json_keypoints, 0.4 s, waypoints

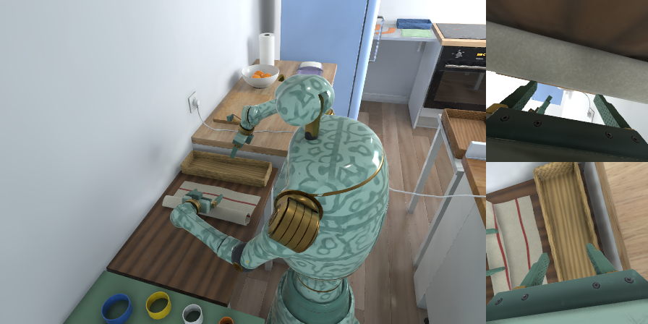R 446 -325 951, 39 0 -92, -1 -100 0, 72. L 498 -104 863, -1 -94 -34, 100 -1 0, 109. Base. Camera -6 738 1754, 29 -74 -60, -94 -33 -5
{"right": {"points": [398.6, -325.0, 1061.1, 446.4, -279.5, 950.9, 445.5, -371.3, 950.8]}, "left": {"points": [498.9, 8.8, 903.5, 561.9, -104.9, 863.0, 433.2, -103.4, 863.0]}, "base": [0.0, 0.0, 0.000]}

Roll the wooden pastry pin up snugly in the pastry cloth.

{"right": {"points": [398.5, -324.5, 1061.2, 446.3, -279.1, 951.0, 445.5, -370.9, 950.9]}, "left": {"points": [498.7, 54.4, 912.1, 561.5, -59.5, 872.0, 432.8, -57.9, 872.1]}}
